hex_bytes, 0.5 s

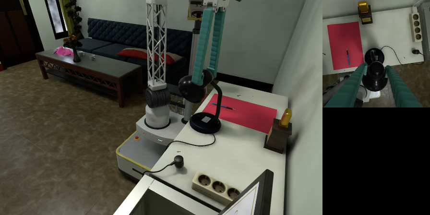R 191 328 751, 0 100 0, -71 0 -71, 76. Camera 581, 1 55 84, 100 -2 0

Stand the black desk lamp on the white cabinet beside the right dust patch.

8008008008008007EEC3E
